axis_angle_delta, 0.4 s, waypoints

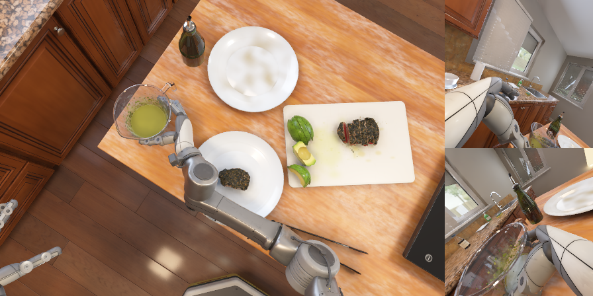R 818 33 49, 52 76 -38, 79 -60 -11, 104, tips 9 -12 132, 26 114 133, 7 111 135, -11 105 131. L 578 272 302, 54 -74 -41, -84 -48 -24, 104, tips 9 10 133, 25 -112 135, 6 -113 135, -11 -113 131. Camera 509 -74 1081, 18 -6 -98, -22 -97 1

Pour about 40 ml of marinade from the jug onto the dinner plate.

right position: 0.0 0.0 0.7; rotation: 0.58 -0.80 0.15 0.1; gripper: 9.3; thumb: -0.7 3.6 0.0; index: -0.2 -3.9 0.3; middle: -0.1 -3.1 -0.2; ring: 0.1 -0.8 0.1
left position: -0.1 0.0 0.0; rotation: 0.55 -0.83 0.07 0.1
